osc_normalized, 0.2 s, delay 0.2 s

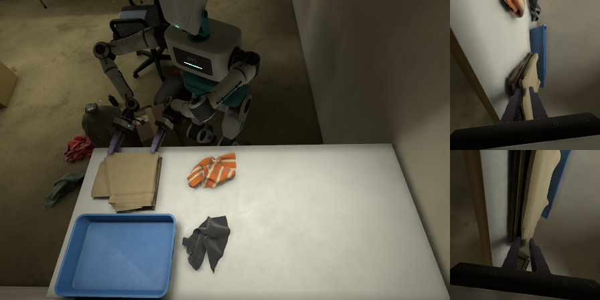R 634 -223 875, 94 10 -32, 30 17 94, 24. L 531 -37 877, 95 10 -31, 29 16 94, 23. Base. Camera 814 584 1869, -40 -27 -88, -48 87 -5

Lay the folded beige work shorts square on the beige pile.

[-0.062, -0.006, 0.009, -0.013, 0.040, 0.001, 0.63, -0.060, -0.006, 0.013, -0.015, 0.037, -0.005, 0.58, 0.000, 0.000, 0.000]
